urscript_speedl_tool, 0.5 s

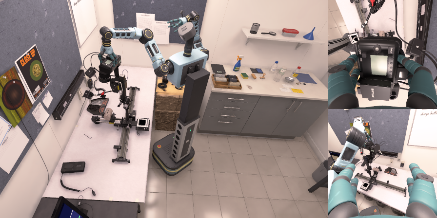R 119 607 1679, -86 34 -37, -37 7 93, 112, tips 19 -66 131, 19 66 131, -19 66 131, -19 -66 131. L -358 753 1276, -9 99 5, -97 -10 22, 82, tips 19 38 131, 19 -60 131, -19 -61 132, -19 63 131. Base. Camera 1461, 6 68 73, 100 -8 0

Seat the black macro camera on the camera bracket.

speedl(in_tool([0.000, 0.001, 0.001, 0.00, 0.00, 0.00]), a=5) # right
rq_move(0) # right
set_thumb([0.000, 0.000, 0.000]) # right
set_index([0.000, 0.000, 0.000]) # right
set_middle([0.000, 0.000, 0.000]) # right
set_ring([0.000, 0.000, 0.000]) # right
speedl(in_tool([0.001, -0.004, 0.018, 0.00, 0.00, 0.00]), a=5) # left
rq_move(101) # left
set_thumb([0.000, 0.000, 0.000]) # left
set_index([0.000, 0.000, 0.000]) # left
set_middle([0.000, 0.000, 0.000]) # left
set_ring([0.000, 0.000, 0.000]) # left
set_base([0.000, 0.000, 0.000])
